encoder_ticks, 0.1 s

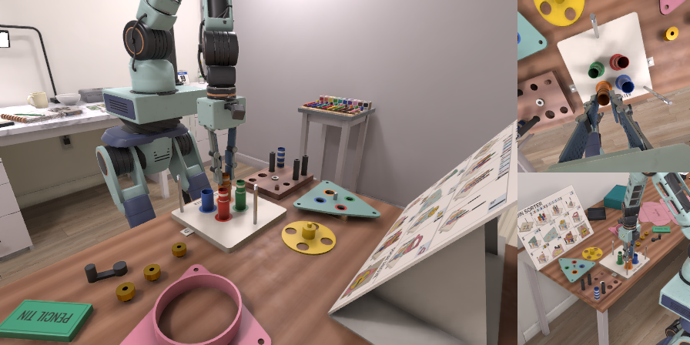R joints -13 34 -26 124 31 29 -33, 419 -65 869, -1 0 -100, -6 -100 0, 25. Torso joints 388. Base. Camera 895 -495 1153, -59 70 -40, 76 65 2
1898,2440,1749,3454,2404,2376,1667,25,388,0,0,2048

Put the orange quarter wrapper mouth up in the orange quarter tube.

1898,2440,1749,3453,2404,2377,1668,36,388,0,0,2048
